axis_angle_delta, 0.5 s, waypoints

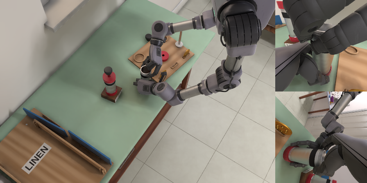R 325 -3 130, 63 31 -71, -44 90 0, 53, tips 14 12 124, 23 80 125, 5 81 125, -11 40 66, -27 38 59. L 330 -2 21, -8 -61 -79, -99 12 0, 54, tips 14 -11 124, 23 -79 126, 5 -81 125, -12 -43 56, -28 -40 50. Base. Camera 377 876 1419, 0 -51 -86, -100 1 -1

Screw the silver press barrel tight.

right position: 0.1 0.0 0.0; rotation: 0.02 -0.11 -0.99 6.8; gripper: 5.8; thumb: 0.1 -0.2 0.0; index: 0.0 0.2 0.0; middle: 0.0 0.3 0.0; ring: 0.0 0.0 0.0; little: 0.0 0.0 0.1
left position: 0.0 0.0 -0.1; rotation: 0.04 -0.04 1.00 6.8; gripper: 3.9; thumb: 0.4 -2.5 -0.4; index: 0.0 1.3 -0.2; middle: -0.1 1.4 -0.3; ring: 0.0 0.0 0.0; little: 0.0 0.0 0.0
base: 0.0 0.0 0.0
